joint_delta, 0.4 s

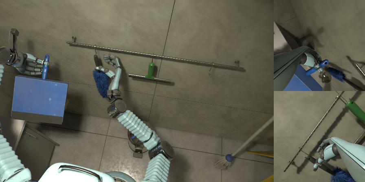R joints 40 22 -36 103 -18 -47 148, 650 38 1188, 45 89 3, 89 -45 -6, 57, tips 16 53 128, 25 126 127, 7 125 127, -11 126 122, -28 137 106. L joints 69 65 -28 74 83 -100 106, 599 281 1241, 12 -86 -49, -32 -50 80, 15, tips 15 -74 125, 24 -105 127, 7 -107 128, -11 -111 124, -28 -126 106. Torso joints 488. Camera 91 -145 2118, 41 1 -91, 5 -100 2

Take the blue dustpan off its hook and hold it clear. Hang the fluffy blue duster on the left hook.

R403564507677506442482501t500499500i500500500m500500500r500501500l500493500 L508498497492500491499485t503489497i499508498m500506498r500506498l499499500 T499
